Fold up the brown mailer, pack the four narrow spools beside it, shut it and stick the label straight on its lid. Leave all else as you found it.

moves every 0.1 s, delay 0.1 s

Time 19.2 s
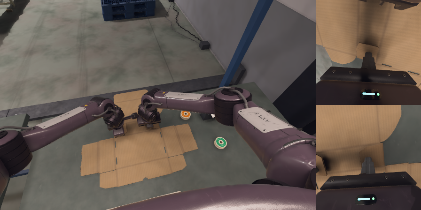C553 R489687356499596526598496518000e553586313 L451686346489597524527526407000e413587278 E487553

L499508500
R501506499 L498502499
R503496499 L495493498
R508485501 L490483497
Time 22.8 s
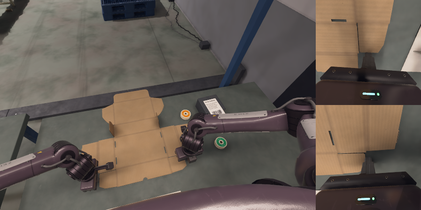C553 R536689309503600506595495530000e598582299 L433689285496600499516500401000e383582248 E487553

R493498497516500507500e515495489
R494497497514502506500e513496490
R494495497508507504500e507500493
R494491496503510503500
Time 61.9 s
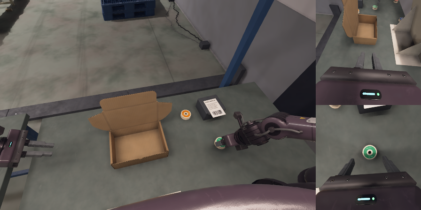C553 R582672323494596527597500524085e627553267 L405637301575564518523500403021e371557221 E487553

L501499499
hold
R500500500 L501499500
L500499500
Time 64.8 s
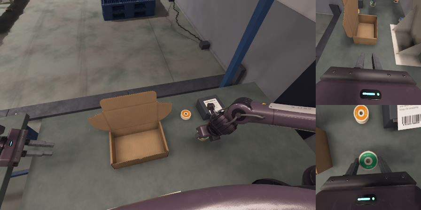C553 R550667332493596527597500524057e617567285 L405637301575564517523500403021e371557221 E487553

R451488501
R450490499
R450492498e462517532
R450494497
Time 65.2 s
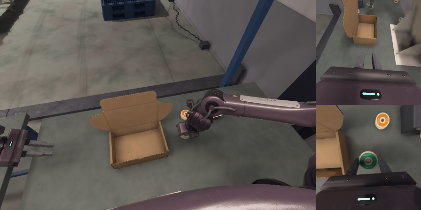C553 R528662332493596527597500524057e604575298 L405637301575564518523500403021e371557221 E487553

R450495496
R450495495
R451495494
R451496494
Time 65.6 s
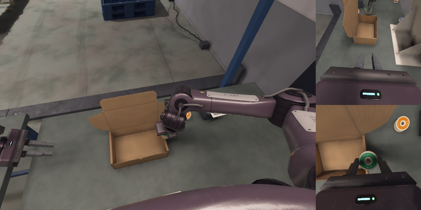C553 R505661330493596527597500524057e584582308 L405637301575564518523500403021e371557221 E487553

R451496494e447500518
R450496494e445492517
R450497495e446495511
R452503495
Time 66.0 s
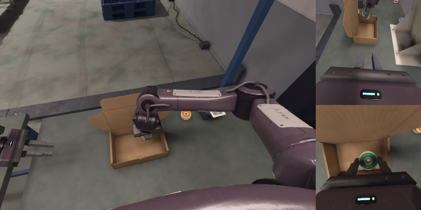C553 R483659328494596527597500524057e561582314 L405637301575564518523500403021e371557221 E487553

R455510496
R466524499
R479538502
R491547504
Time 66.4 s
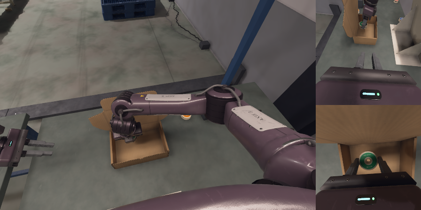C553 R468670328494596526597499523057e545586312 L405637301575564518523500403021e372557221 E487553

R498547504
R502536503
R502522501501500501513
R502511499
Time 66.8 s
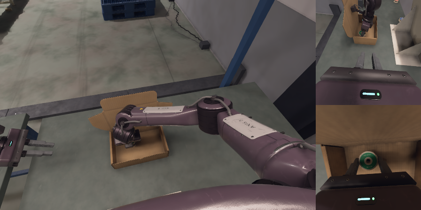C553 R466686330494596527597500523057e542591308 L405636301575564518523500403021e371557220 E487553

hold
R502502499
R502502499499500500500
hold
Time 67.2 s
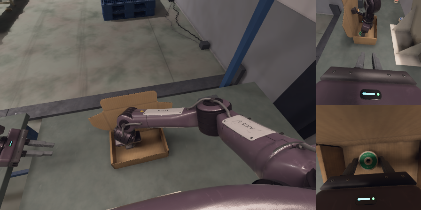C553 R466687330494596527597500523070e542591307 L405637301575564518523500403021e372557221 E487553

hold
hold
hold
hold
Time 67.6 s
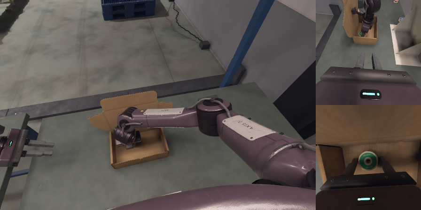C553 R466687330494596527597500523070e542591307 L405636301575564518523500403021e371557221 E487553

R502499499
hold
hold
hold
R502477497
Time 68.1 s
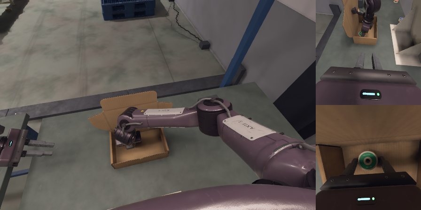C553 R467686330494596527597500523070e543591307 L405636301575564518523500403021e372557220 E487553

R503457495e507488509
R506450496e508484511
R512452497500500500515
R524461501
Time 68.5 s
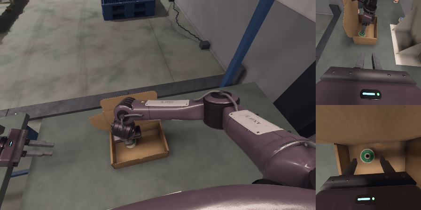C553 R469667328493596527597501524070e548586312 L405637301575564518523500403021e372557221 E487553

R537472505500501499500
R546484509500502499500
R549493510500503500500
R550498510500504500500
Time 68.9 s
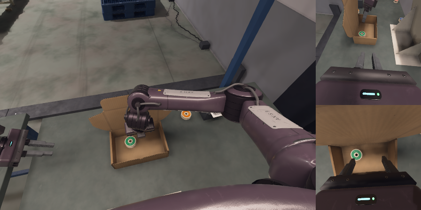C553 R487659331494596527598500521085e565584313 L405637301575564518523500403021e371557220 E487553

R550499511500503500500e543491495
R549500512500503500500
R549500512500503500500
R549500511500503500500
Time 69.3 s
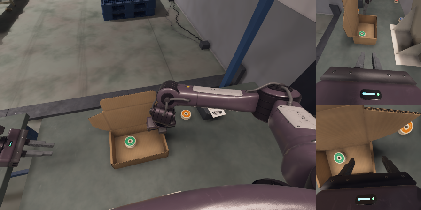C553 R508659337495596527599500516085e584580309 L405637301575564518523500403021e371557220 E487553

R549501510500503500500
R549501511500504500500
R549501513500504500500e532485483
R546504517500503500500
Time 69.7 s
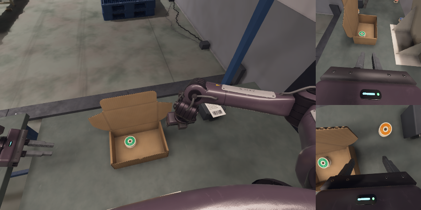C553 R529660342497596528599500511085e601574301 L405637301575564518523500403021e371557221 E487553

R541507523500503500500
R530513532500503500500
R517518539500503500500
R506521541500502500500
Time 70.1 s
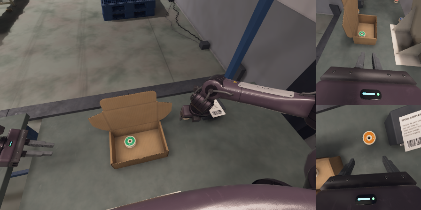C553 R542666356498596527600500506085e603574299 L405637301575564518523500403021e371557221 E487553

R499520539500502500500
R498512523
R499503507
hold
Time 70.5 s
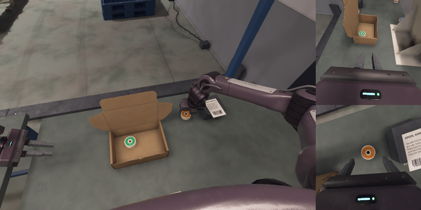C553 R542671367499596527600500504085e597577302 L405637301575564517523500403021e371557220 E487553

hold
hold
hold
R500500500
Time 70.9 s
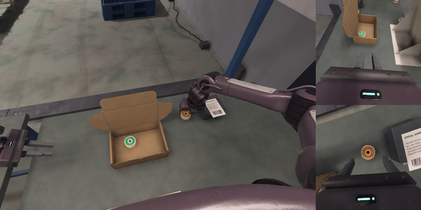C553 R542671367499596527600500504085e597577303 L405637301575564518523500403021e371557221 E487553

R499500500
hold
hold
hold
R501515503500500500489e491504504
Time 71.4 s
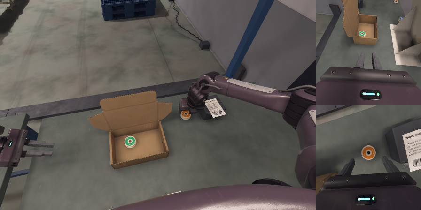C553 R542671367499596527600500504085e596577303 L405637301575564518523500403021e371557220 E487553

R501530508e484510506
R501535511e480514506
R501531510
R501519506501500500477
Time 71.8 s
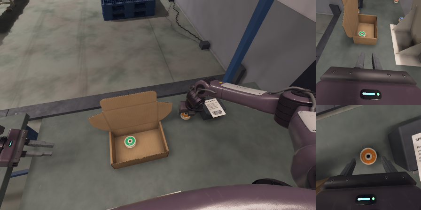C553 R542684371499596527600500504074e589582305 L405637301575564518523500403021e371557220 E487553

R501507501
R501501499
hold
hold
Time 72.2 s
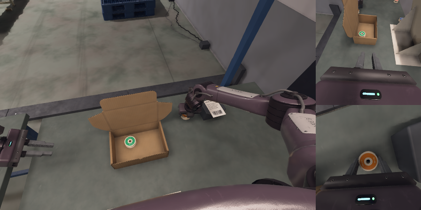C553 R542687372499596528600500504057e588583305 L405636301575564518523500403021e371557220 E487553

R501501499500500500493
R501501499500500500504
R501497498
R501479496
R501458494
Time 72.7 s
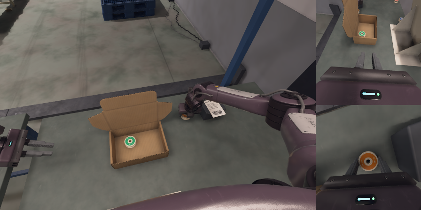C553 R542686372499596527600500505057e590581305 L405637301575564518523500403021e371557220 E487553

R502450486500499500500
R502452478500498500500e522479494
R502455474500498500500e521479493
R501457471499497500500
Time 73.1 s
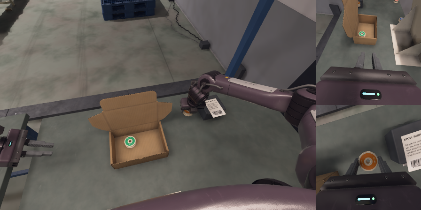C553 R542666365498596528600500506057e601573302 L405637301575564518523500403021e371557220 E487553

R495461468499497500500
R487466467500497500500
R475483468500497500500
R464500472499497500500
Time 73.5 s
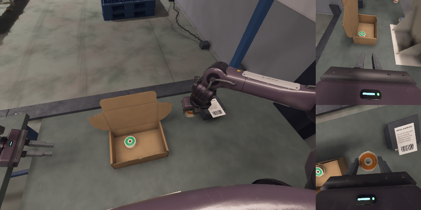C553 R538650352497596528599500511057e604569300 L405637301575564518523500403021e371557221 E487553

R458514477499497500500
R457521482500497500500e468517517
R458524484500497500500e466517516
R458522484500497500500e464518513
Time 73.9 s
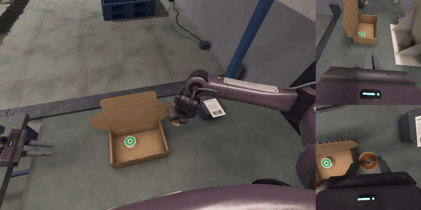C553 R520657342496596527599500515057e592576307 L405637301575564518523500403021e371557221 E487553

R458519481500497500500e463518510
R457515478501497501500e462516508
R457509475501497501500
R458502472500497500500
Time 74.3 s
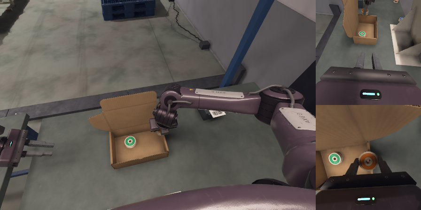C553 R500665334495596527598500520057e575584310 L405637301575564518523500403021e371557220 E487553

R460494470500497500500
R461490468e458504504
R462491468500499500500e455499504
R464498470e455502500
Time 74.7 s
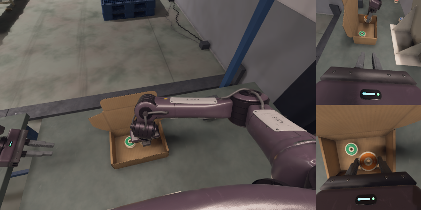C553 R482663321494596527597500523057e557586312 L405637301575564518523500403021e371557221 E487553

R471516478e466509494
R481534487e479513490
R490544497e491513490
R498547503e497512491
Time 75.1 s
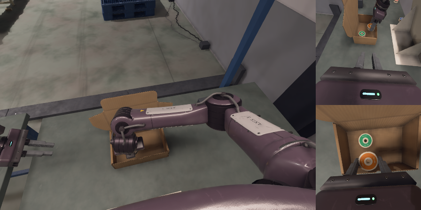C553 R471673313494596527597499523057e547591309 L405637301575564518523500403021e372557221 E487553

R501537503e499509494
R501522501500500501513
R501509500500500501500
R502503499
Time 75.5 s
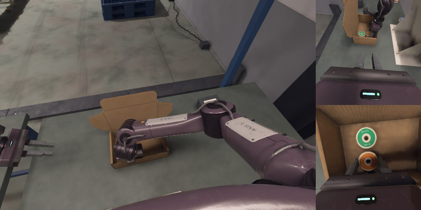C553 R470686314494596527597500523057e546594306 L405637301575564518523500403021e371557221 E487553

hold
hold
hold
hold
